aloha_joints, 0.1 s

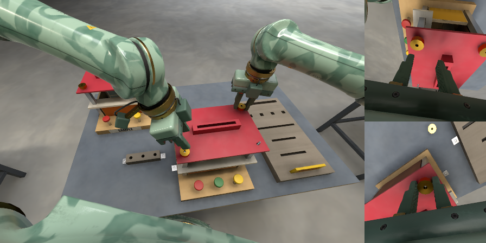R joints 93 29 -82 92 124 -117 -77, 514 -122 228, 1 0 -100, -2 -100 0, 26. L joints 121 35 -106 137 111 -64 39, 328 43 273, 7 -37 -93, 98 19 0, 40. Torso joints 316. Base. Camera 147 15 583, 59 12 -80, 19 -98 0
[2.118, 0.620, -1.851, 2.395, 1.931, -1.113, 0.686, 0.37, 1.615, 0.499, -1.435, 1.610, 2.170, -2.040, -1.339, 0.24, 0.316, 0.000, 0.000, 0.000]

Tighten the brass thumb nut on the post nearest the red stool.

[2.255, 0.504, -1.917, 2.352, 1.968, -1.150, 1.113, 0.37, 1.663, 0.499, -1.512, 1.605, 2.170, -1.965, -0.886, 0.00, 0.317, 0.000, 0.000, 0.000]
